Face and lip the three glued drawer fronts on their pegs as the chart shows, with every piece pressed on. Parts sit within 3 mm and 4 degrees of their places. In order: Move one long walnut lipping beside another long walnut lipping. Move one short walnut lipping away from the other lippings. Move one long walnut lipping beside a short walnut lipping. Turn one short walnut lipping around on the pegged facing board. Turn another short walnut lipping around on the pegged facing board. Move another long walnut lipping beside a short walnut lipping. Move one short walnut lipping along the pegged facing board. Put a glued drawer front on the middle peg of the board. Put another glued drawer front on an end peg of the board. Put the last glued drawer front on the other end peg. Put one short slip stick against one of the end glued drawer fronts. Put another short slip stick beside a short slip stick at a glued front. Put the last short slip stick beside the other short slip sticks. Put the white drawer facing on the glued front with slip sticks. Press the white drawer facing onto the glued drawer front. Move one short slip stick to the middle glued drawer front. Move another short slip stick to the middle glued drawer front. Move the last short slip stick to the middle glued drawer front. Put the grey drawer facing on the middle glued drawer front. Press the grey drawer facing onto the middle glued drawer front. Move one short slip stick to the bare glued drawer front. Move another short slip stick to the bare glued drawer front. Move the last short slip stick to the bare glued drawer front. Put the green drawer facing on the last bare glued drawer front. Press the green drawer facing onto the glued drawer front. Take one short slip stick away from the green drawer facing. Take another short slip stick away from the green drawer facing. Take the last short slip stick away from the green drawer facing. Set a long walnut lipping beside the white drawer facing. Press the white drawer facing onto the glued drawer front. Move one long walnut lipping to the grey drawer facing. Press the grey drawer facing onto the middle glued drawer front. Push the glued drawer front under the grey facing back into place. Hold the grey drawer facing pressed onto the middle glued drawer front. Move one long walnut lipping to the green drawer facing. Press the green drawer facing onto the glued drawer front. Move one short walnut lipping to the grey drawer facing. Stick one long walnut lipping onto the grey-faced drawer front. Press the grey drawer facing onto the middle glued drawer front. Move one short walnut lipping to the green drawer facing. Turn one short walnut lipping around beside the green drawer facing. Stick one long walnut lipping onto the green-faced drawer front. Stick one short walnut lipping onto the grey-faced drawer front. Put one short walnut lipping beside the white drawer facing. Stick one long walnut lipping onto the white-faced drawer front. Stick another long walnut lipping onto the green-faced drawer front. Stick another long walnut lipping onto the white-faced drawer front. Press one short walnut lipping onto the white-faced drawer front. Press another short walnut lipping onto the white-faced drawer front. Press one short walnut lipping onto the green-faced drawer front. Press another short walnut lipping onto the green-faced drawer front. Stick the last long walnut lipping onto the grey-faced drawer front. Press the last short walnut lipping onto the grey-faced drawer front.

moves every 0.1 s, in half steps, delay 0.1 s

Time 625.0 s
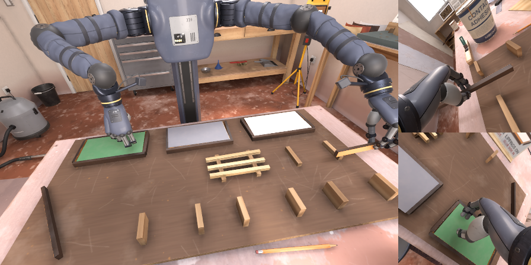C539 R435600373487590541527543414031t515524625i524570625m506570625r490540566l479539559e370527418 L628596351504599487472514595005t515464624i524444625m506443625r490457556l478458551e600530454

B494500547
B496500534
R499504498 L500504496 B497500519
R497502499 L498502496
